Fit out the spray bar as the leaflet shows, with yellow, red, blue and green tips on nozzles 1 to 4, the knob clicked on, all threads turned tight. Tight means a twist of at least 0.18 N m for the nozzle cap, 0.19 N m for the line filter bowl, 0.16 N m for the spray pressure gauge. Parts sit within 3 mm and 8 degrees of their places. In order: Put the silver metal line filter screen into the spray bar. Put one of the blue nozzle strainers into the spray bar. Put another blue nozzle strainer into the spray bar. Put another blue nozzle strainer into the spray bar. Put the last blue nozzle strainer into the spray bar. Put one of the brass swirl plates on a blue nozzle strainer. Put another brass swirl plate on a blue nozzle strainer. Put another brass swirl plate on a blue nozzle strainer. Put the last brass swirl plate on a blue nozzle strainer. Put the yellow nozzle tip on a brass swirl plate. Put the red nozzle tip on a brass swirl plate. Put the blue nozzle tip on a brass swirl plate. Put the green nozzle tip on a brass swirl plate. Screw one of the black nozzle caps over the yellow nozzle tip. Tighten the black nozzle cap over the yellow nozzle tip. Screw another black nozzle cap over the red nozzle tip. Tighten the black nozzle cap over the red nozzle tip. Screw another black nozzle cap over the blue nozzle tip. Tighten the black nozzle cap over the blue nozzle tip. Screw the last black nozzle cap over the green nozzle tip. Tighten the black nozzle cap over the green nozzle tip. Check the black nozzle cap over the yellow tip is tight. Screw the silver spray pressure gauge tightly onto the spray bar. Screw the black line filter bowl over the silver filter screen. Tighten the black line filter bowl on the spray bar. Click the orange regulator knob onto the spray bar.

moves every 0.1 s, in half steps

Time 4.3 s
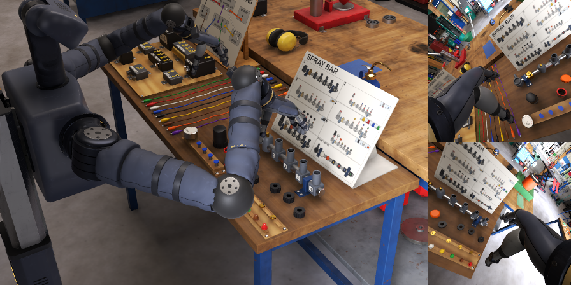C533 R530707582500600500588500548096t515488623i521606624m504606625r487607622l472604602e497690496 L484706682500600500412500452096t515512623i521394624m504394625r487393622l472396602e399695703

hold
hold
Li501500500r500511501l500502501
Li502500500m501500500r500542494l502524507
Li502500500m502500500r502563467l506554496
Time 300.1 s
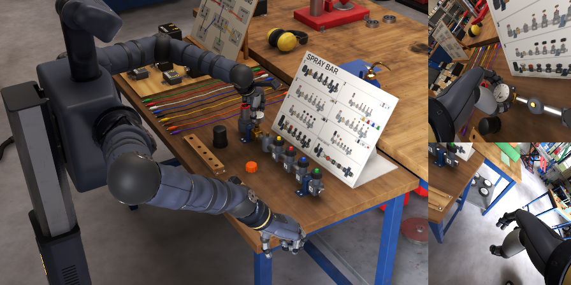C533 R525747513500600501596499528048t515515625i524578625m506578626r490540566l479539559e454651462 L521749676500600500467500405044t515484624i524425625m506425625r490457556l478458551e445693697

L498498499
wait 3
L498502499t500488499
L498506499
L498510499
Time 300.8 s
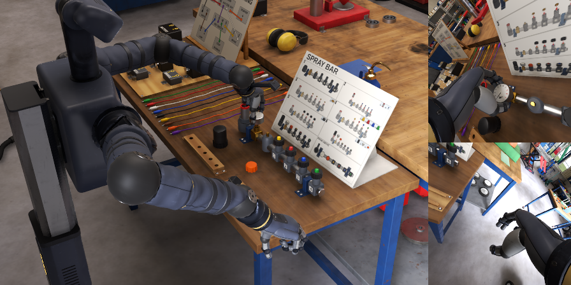C533 R526747513500600501596499528048t515515625i524578625m506578626r490540566l479539559e454651462 L521749676500600500467500406044t515484624i524425625m506425625r490457556l478458551e445693697

L497512501499500502500
L498512499
L500510500
L500506500
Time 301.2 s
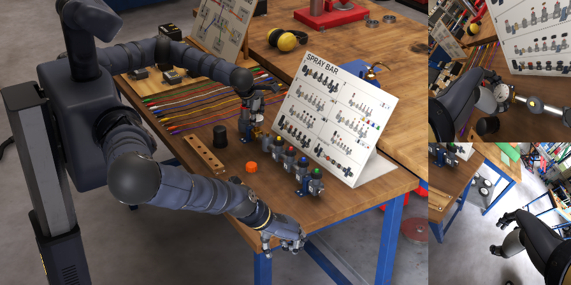C533 R526747513500600501596499528048t515515625i524578625m506578626r490540566l479539559e454651462 L521752677500600500467500406044t515484624i524424625m506425625r490457556l478458551e445695697

L498506499
L498508499
L500500500
hold
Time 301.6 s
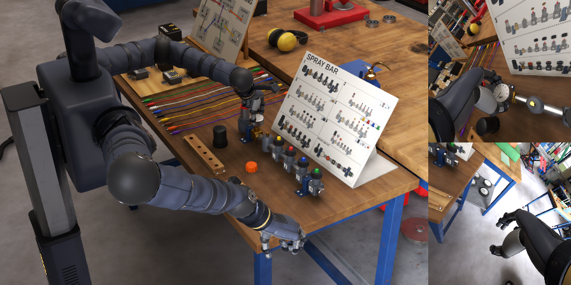C533 R525747512500600501596499528048t515515625i524578625m506578626r490540566l479539559e454651462 L521752677500600500467500406044t515484624i524424625m506425625r490457556l478458551e445695697

hold
hold
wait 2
L498500499500546500500
L498500499500594500500t501484497i499509499m501508498
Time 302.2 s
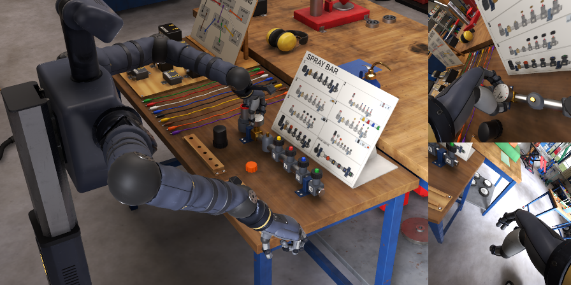C533 R526747512500600501596500528048t515515625i524578625m506578626r490540566l479539559e454651462 L521752677499600500447500415044t515483624i524424625m506425625r490457556l478458551e442694699

L498500499498612499500t501483497i499510499e424484561
L498500499498610499500t501483497
L499500497498602499500m500509497e440486539
L497502497500594500500e457476527
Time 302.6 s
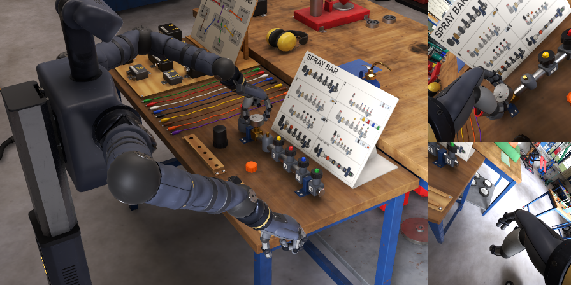C533 R526747513500600501596500528048t515515625i524578625m506578626r490540566l479539559e454651462 L521752677499600500403499478043t515482624i524424626m506425625r490457556l478458551e428691709

L497502497500586500500
L497502497498576499500
L496500499498572499500
L496500499497570501500
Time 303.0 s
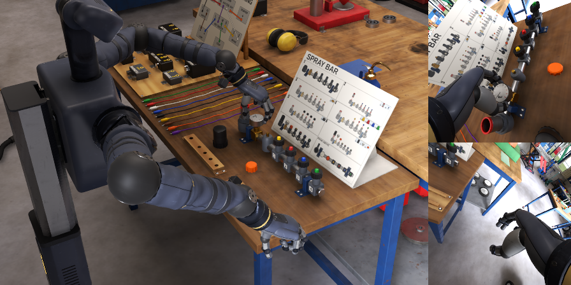C533 R526747513500600501596500528048t515515625i524578625m506578626r490540566l479539559e454651462 L521752677500600501406500534043t514482624i524424626m506424625r490457556l478458551e424689712

L498500499499570502500
L497500497500572500500e523544482
L497500497500578500500e533560471
L496500499499590502500t503484497i498511498
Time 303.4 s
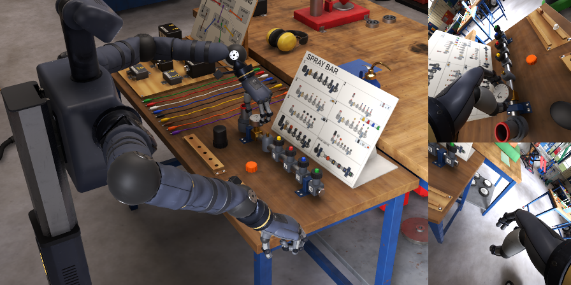C533 R526747513500600501596499528048t515515625i524578625m506578626r490540566l479539559e454651462 L521752677501600501438500578043t513482624i524424626m506424625r490457556l478458551e429698708

L496502499499600502500
L496502499499606502500
L496502499499602502500t503487498i499509498m500508498
L496500499499564502500t501495500i500503500m500503500
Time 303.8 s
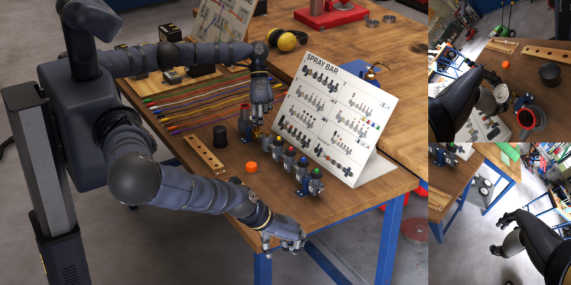C533 R526747512500600501596500528048t515515625i524578625m506578626r490540566l479539559e454651462 L521752676501600500500500600043t514483624i523425625m506425625r490457556l478458551e447699693

L497500501502516501500t500499500i500499500m500499500
L497500501502460501500t499500500i500497500m500496500
L497502503502416501500t500501500i500497500e419514576
L497500503500398500500t501500500
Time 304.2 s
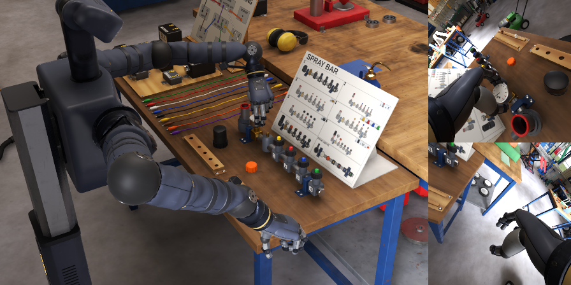C533 R525747513500600501596499528048t515515625i524578625m506578626r490540566l479539559e454651462 L521752677500600501470499595049t513485624i523422625m506421625r490457556l478458551e442700698

L498498499498396499500i500499500
L501498498498402499500
L501498498499412497500e445482536
L500498500499420497500
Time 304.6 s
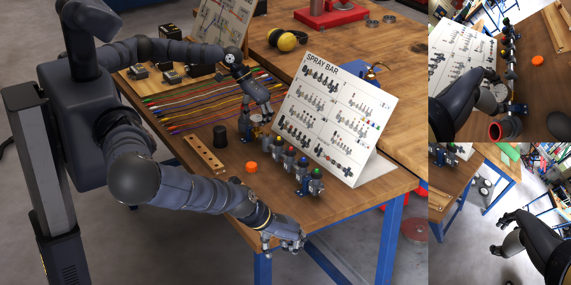C533 R525747512500600501596500528048t515515625i524578625m506578626r490540566l479539559e454651462 L521752676499600501420499560049t514485624i523421625m506421625r490457556l478458551e426699709

L500498500499422497500e474494514
L499500497500424500500e487522502
L501500498500422500500e495548490
L502500501500410500500e510564476
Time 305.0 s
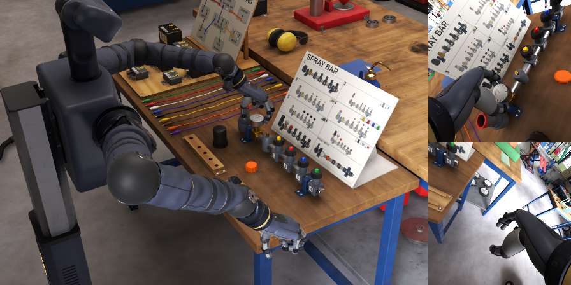C533 R525747512500600501596499528048t515515625i524578625m506578626r490540566l479539559e454651462 L521752676499600500400499499049t514485624i523421625m506421625r490457556l478458551e423702710

L501500503500396500500
L500500500500388500500
L501498498503390499500t501497500i500502500m500502500r500502507l501502506
L501500498502426501500t501495500i500505500m500505500r500503511l501503509
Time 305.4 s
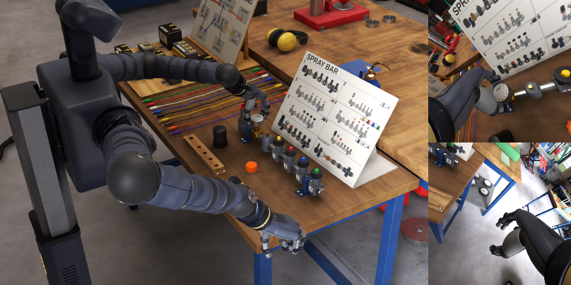C533 R525747512500600501596499528048t515515625i524578625m506578626r490540566l479539559e454651462 L521752676501600499429500429047t514484624i523422625m506422625r490459560l479460554e432711702

Lt501495500
L499500502501498503500t501498500i500501500m500501500
L497500501502508501500t501491499i500503500m500503499r500500499l500499499
L498502499500540500500t502484497i499506499m500506498r500500497l501500497
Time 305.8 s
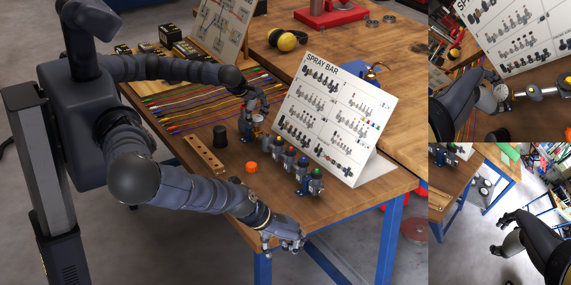C533 R525747513500600501596499528048t515515625i524578625m506578626r490540566l479539559e454651462 L521752676500600500431500427046t515483625i524423626m506423625r490460566l479461559e434712700

L500502500499582502500t501482497i499508499m500508498l501500497
L499500502500602500500t501482497i499510499m500509498r500500497l501500497
L497500501500602500500r500500497e453470537
L500500500498596499500t500482496i499509498r500500497l500500498
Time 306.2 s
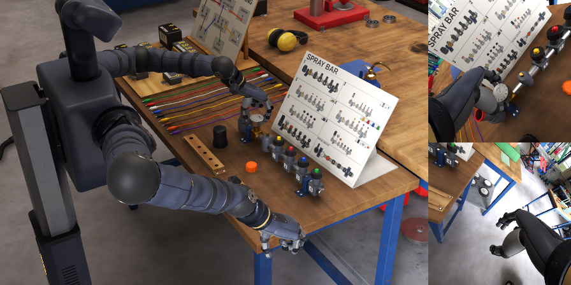C533 R525747513500600501596499528048t515515625i524578625m506578626r490540566l479539559e454651462 L521752676499600501400499494043t516481624i524423626m506423625r490460561l479461555e424708708

L500500500498588499500i499510498r500500497l500500498
L500500500498584499500
L500500500498582499500r500499497l500499498
L500500500498584499500
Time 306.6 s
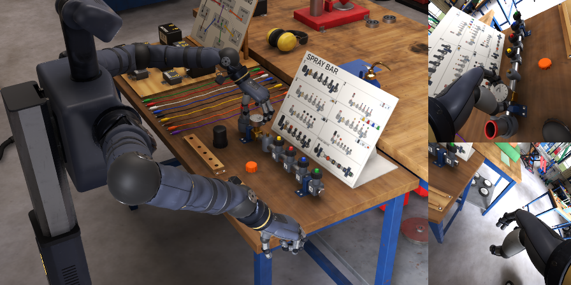C533 R525747513500600501596499528048t515515625i524578625m506578626r490540566l479539559e454651462 L521752676500600500412500547043t515482624i524423625m506423625r491460559l479460553e424705709

L500500500500586500500
L501500498500594500500t500483497r499499499l500499499
L501500498500602500500
L501500498500606500500
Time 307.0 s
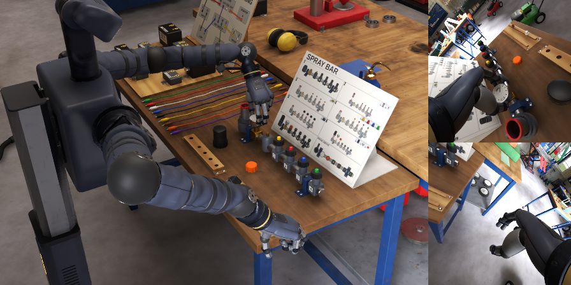C533 R525747513500600501596499528048t515515625i524578625m506578626r490540566l479539559e454651462 L521752677500600500471500596043t515482624i524424625m506424625r490459557l478459552e437705700

L499502497500602500500t500485497i499507499m501507498r500499499l500499499e597460421
L499500497500566500500t500494499i500503499m500503499
L498498499502518501500t501500500i500499500m500499500r500501500l500501500
L498500499502464501500t500501500i500497500m500497500r500501501l500501501
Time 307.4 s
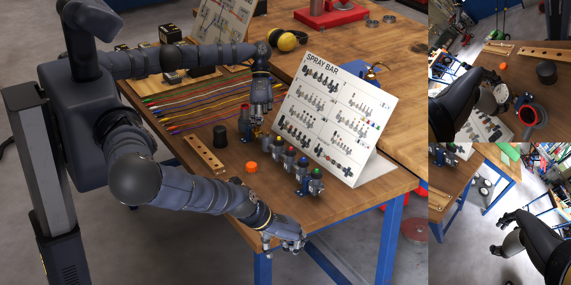C533 R526747512500600501596500528048t515515625i524578625m506578626r490540566l479539559e454651462 L521752676500600500505500600047t515485624i524423625m506423625r490459556l478459551e450700690

L499502502502420501500m500497500e421524570
L497500503500400500500i500499500m500499500
L497500501501396498500
L498498499501400498500t500501500e422496554
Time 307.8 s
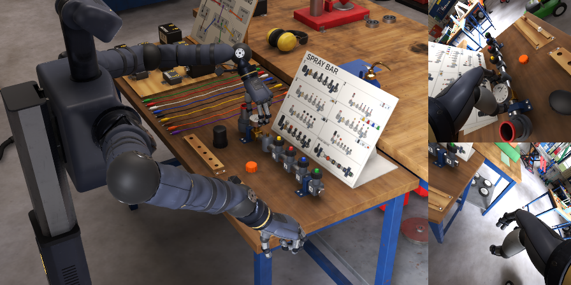C533 R525747513500600501596499528048t515515625i524578625m506578626r490540566l479539559e454651462 L521752676499600501446499584048t515485624i524422625m506421625r490459557l478459552e433704704

L501498498501410498500t500501500
L501500498499418497500
L500500500499420497500e472504514
L498500499501418498500r500500502l501500502e481532500
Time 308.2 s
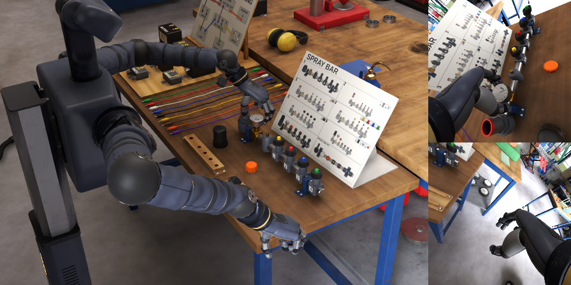C533 R525747513500600501596499528048t515515625i524578625m506578626r490540566l479539559e454651462 L521752676500600500404500528049t515485624i524422625m506422625r490459557l478459552e423703710

L501500498500414500500e496562482
L500500500500404500500e515562469
L499500502500394500500r500500502l500500502
L500500500500388500500
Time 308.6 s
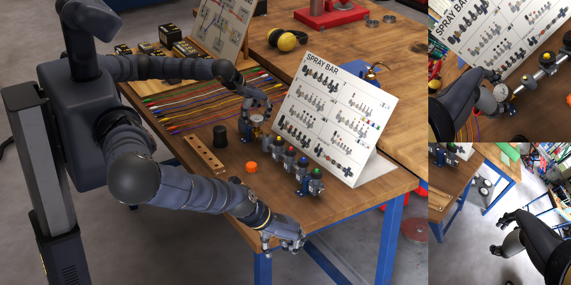C533 R525747513500600501596499528048t515515625i524578625m506578626r490540566l479539559e454651462 L521752676500600499410500457049t515485624i524422625m506422625r490459560l478459555e425714705

L501500498502396501500t500496500m500504500r500501507l501502505
L501500498502438501500t500495500m500505500r500501506l501502505
Lt500495500r500500504
L497500501501500503500t501497500i500502500m500501500l500500501
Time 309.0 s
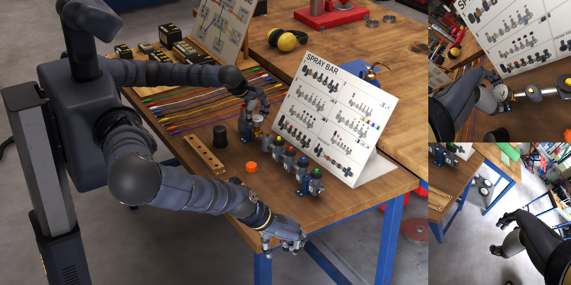C533 R526747512500600501596499528048t515515625i524578625m506578626r490540566l479539559e454651462 L521752676501600500432500427046t514483624i524422625m506423626r490460566l479461560e433717698

Lt502490499i499505500m500504499r500499498l500499498
Lt501484497i499508499m500508498r500500497l501500497
Lt500483497i499508499m500509498r500500497l501500497
L500502500500508500500t500482497i499509499m500510498r500500497l501500497
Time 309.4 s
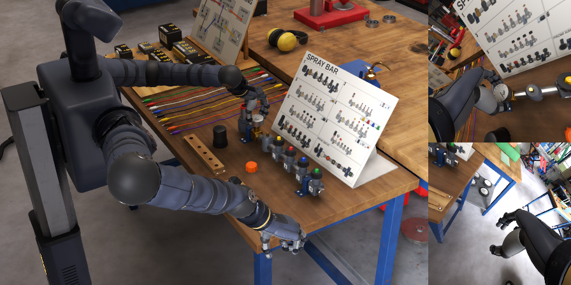C533 R526747512500600501596499528048t515515625i524578625m506578626r490540566l479539559e454651462 L521752676500600500431500428043t515482624i524423625m506424625r490460563l479461557e434717698

L500502500500546500500r500500497
L500502500499588502500r500500497l500500498
L497502501500606500500r500500497l500500498e444474546
L498502499498608499500
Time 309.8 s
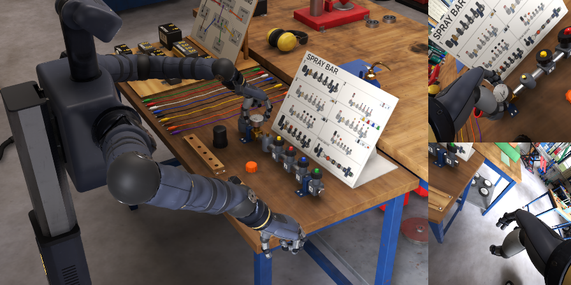C533 R525747513500600501596499528048t515515625i524578625m506578626r490540566l479539559e454651462 L521752676500600501402500482043t515482625i524423625m506424626r490460559l479461554e425714705

L498502499498600499500m500510497r500499497l500499498e474468527
L500502500498592499500
L500502500498588499500
L500502500498588499500r499499499l500499499
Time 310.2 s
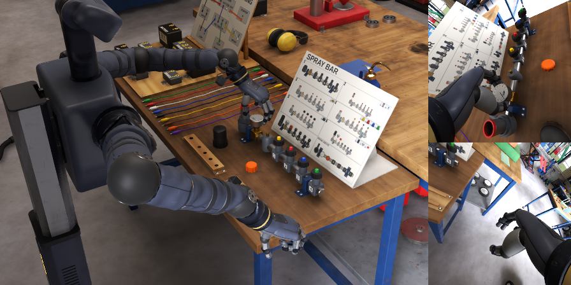C533 R525747512500600501596499528048t515515625i524578625m506578626r490540566l479539559e454651462 L521752676500600500412500548043t515482625i524424625m506424625r490459557l479460552e423709708

L500502500500588500500
L500502500500596500500
L500502500500604500500r500499499l500499499
L498502499500606500500
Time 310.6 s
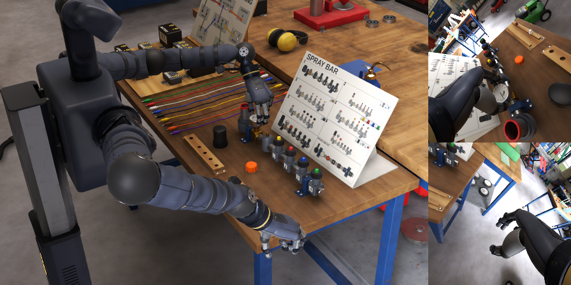C533 R525747513500600501596499528048t515515625i524578625m506578626r490540566l479539559e454651462 L521752676500600500466500594043t515482625i523424625m506424625r490458556l478458551e436707701

L499502497500604500500e599460426
L499502497500578500500t500491499i500504500m500505499
L499500497t501500500i500499500m500499500
L498500499502480501500t500501500i500498500m500498500l500501501
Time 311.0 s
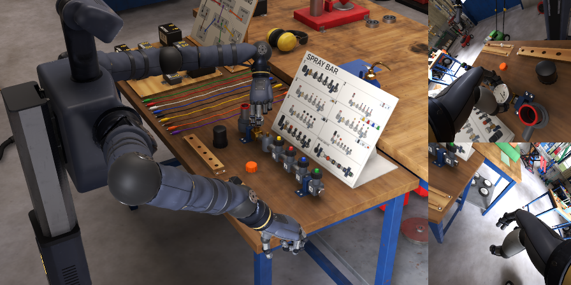C533 R526747512500600501596499528048t515515625i524578625m506578626r490540566l479539559e454651462 L521752676500600499507501600046t515485625i524424626m506424625r490458556l478458551e450701689

L499502502502432501500t500501500i500496500m500497500e432524561
L497502503502404501500i500498500m500498500
L497500501500396500500
L500498500501396498500t500501500r500501501
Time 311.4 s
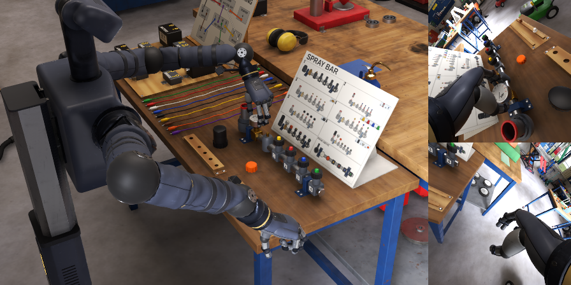C533 R525747513500600501596499528048t515515625i524578625m506578626r490540566l479539559e454651462 L521753676499600501451499587049t514485625i524421626m506421625r490458556l478459551e434707702

L501498498501402498500e433498542
L499498497499410497500
L499498497499414497500r500500501l501500501e464520511
L498500499501412498500r500501502e480550491
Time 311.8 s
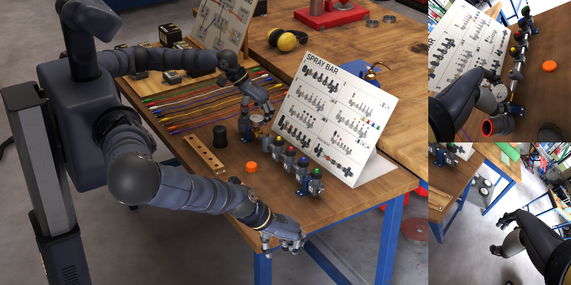C533 R525747512500600501596499528048t515515625i524578625m506578626r490540566l479539559e454651462 L521752676499600500404499529050t514486625i524421626m506421625r490459557l478459552e423708708

L502500501501408498500l500500501
L502500501501402498500r500500502l500500502
L500500500500396500500i500501500
L500500500500390500500t500499500r500500502l501501502
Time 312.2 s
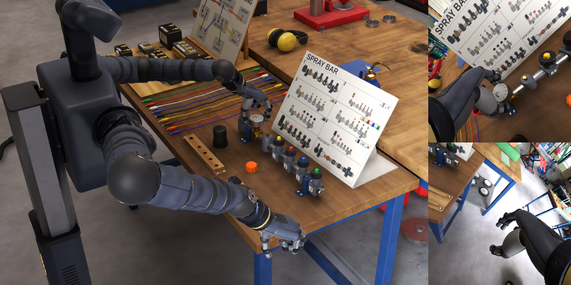C533 R525747513500600501596499528048t515515625i524578625m506578626r490540566l479539559e454651462 L521753676500600499410499456050t514486625i524421626m506421625r490459560l478459554e425715704

L500498500502396501500t501495500i500500499m501500500r500501507l501502506
L501498498502436501500i500500499
Lt500495500i500499500r500500504
L499500502502500501500t500499500i500500501m500501500
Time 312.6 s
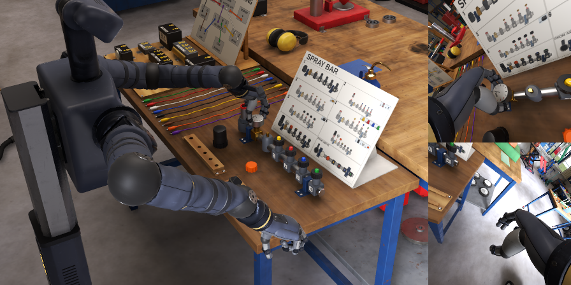C533 R526747512500600501596499528048t515515625i524578625m506578626r490540566l479539559e454651462 L521752676500600500433500426047t515483625i524421625m507421625r490460566l479461560e434718697

L499500502502512501500t501493498i500504500m500504499r500500499l500500499
L499500502501550503500t501486497i499507499m500507498r500500497l500500497
L499502502499590502500t501482496i499508499m500508498l501500497
L499500502498606499500r500500497l501499497
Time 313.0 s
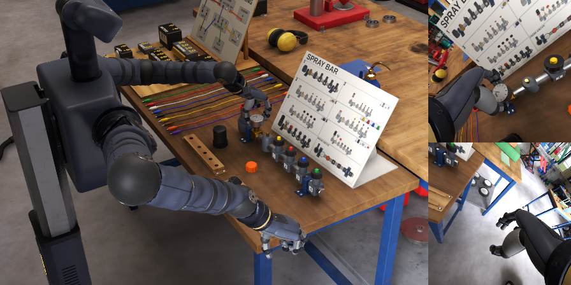C533 R526747512500600501596499528048t515515625i524578625m506578626r490540566l479539559e454651462 L521753676499600500412499453043t516481624i523423625m506423624r490460564l479461557e428717701

L499500502498608499500m500508499r500500497l501499497e457468540
L500500500499602497500t500483497i499508499r500500497
L500500500499594497500r500500497l500500498
L500500500500590500500r500500497l500500498
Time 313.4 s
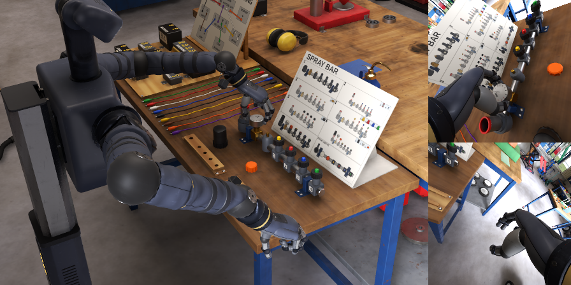C533 R525747512500600501596499528048t515515625i524578625m506578626r490540566l479539559e454651462 L521753676500600501406500534043t516481624i523423625m506423625r490460560l479460554e422712707

L500500500500590500500
L500500500498592499500r500499498l500499498
L500500500498596499500
L501500498500602500500
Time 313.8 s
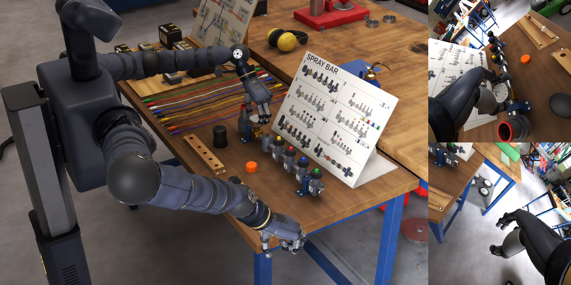C533 R525747513500600501596499528048t515515625i524578625m506578626r490540566l479539559e454651462 L521753677500600500442500581043t515481624i523423625m506423625r490459557l479459552e431710703

L501500498500606500500t500483497r499499499l500499499
L501500498502604501500t500484497i500507499e604450426
L501500498502574501500t500492499i500503500m500504499
L499498497t501500500i500499500m500499500r501501501l500501501
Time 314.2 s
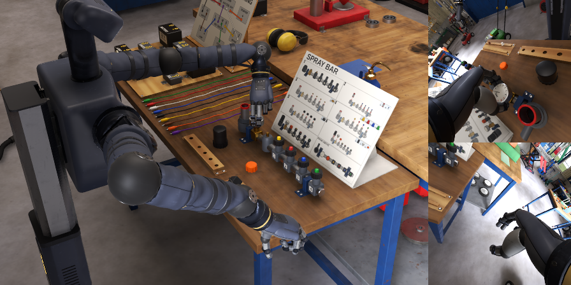C533 R526747512500600501596500528048t515515625i524578625m506578626r490540566l479539559e454651462 L521753676500600500509500600044t516483624i524423625m506423625r490458557l478458551e450702689

L499500497500476500500t500501500i499498500m500498500
L498502499502426501500i500497500m500497500e427528566
L497500503502400501500i500499500m500499500
L497500501501392498500i500501500
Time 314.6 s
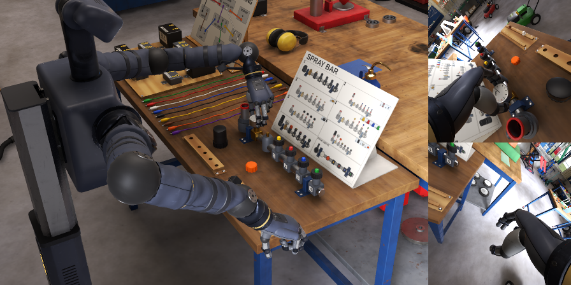C533 R525747513500600501596499528048t515515625i524578625m506578626r490540566l479539559e454651462 L521753677499600501457499590048t515484624i523421625m506421625r491460558l478459552e438706699

L500498500499396497500m500501500
L499498497499404497500
L499500497501410498500
L499502497501412498500e468526506
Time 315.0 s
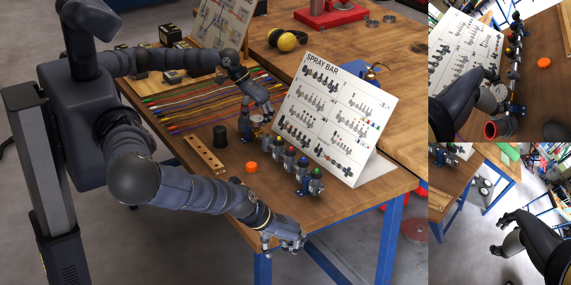C533 R525747512500600501596499528048t515515625i524578625m506578626r490540566l479539559e454651462 L521753676499600501409499541047t515484624i523422625m506421625r491460558l478459552e424708708

L500500500501408498500e486550487
L500500500500404500500
L502498501500398500500
L502500501500392500500
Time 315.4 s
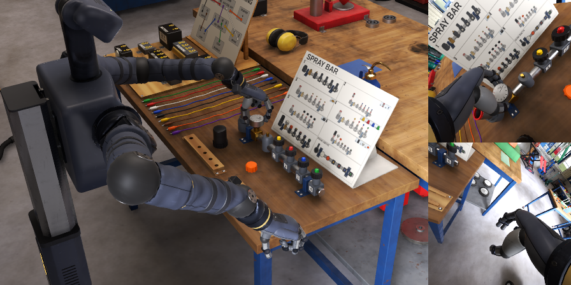C533 R525747513500600501596499528048t515515625i524578625m506578626r490540566l479539559e454651462 L521753676499600500402499479047t515484624i523422625m506421625r491460558l478459552e424716704

L500500500500390500500m500501500
L500498500502408501500m500505500r499500509l501502508
L500500500502452501500t499500500
L498502499502490501500t500498500m500501500
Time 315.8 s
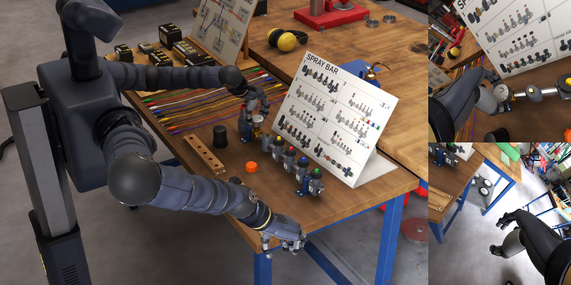C533 R526747512500600501596500528048t515515625i524578625m506578626r490540566l479539559e454651462 L521752676501600500432500426047t515485625i523422625m506424626r490460566l479461559e433720696

L498502499t501490499i500504500m500502499r500499500l500499500
Lt501483497i500507499m500505498r500500497l500500497
Lt501482497i500508499m500508498l501500497
L500500500t501482497i499509499m500509498r500500497l501500497
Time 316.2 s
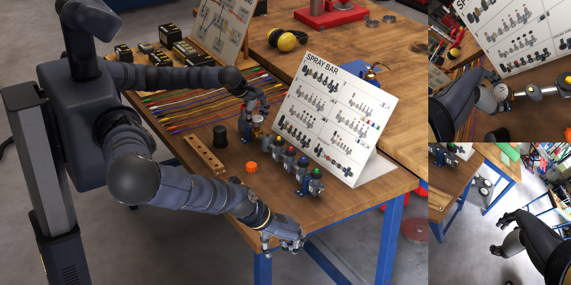C533 R525747512500600501596499528048t515515625i524578625m506578626r490540566l479539559e454651462 L521753676500600500432500427043t515482624i524423625m506423625r490460563l479461557e433720696

L500500500500518500500r500500497
L500500500500560500500r500500497l500500498
L499502502499594502500r500500497l500500498
L498502499500606500500
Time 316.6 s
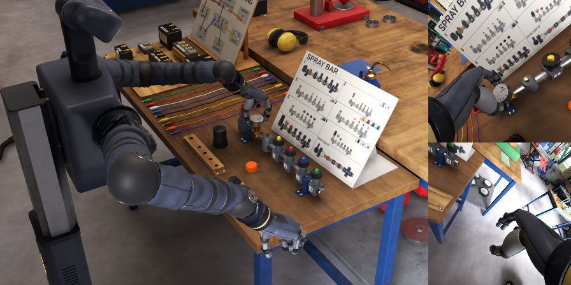C533 R525747513500600501596499528048t515515625i524578625m506578626r490540566l479539559e454651462 L521753676499600501405499468043t515482624i523423625m506424625r490460560l479461554e427719701

L498502499498606499500r500499497l500499498e464466538
L500500500498600499500
L500500500498592499500
L500500500498590499500r500499499l500499499
